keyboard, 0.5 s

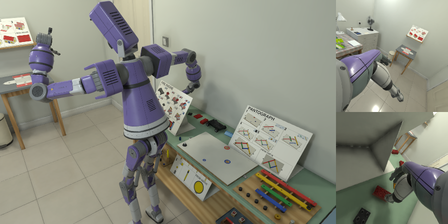R 110 918 1802, 0 100 0, -92 0 40, 46, tips 15 16 125, 24 77 125, 6 77 125, -10 40 66. L -739 399 1473, 14 65 75, 99 -6 -13, 96, tips 15 12 123, 21 -106 124, 4 -106 125, -13 -107 122. Base. Camera 981, 0 48 87, 100 1 0

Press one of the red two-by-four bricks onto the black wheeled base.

R> d2 f19 s1
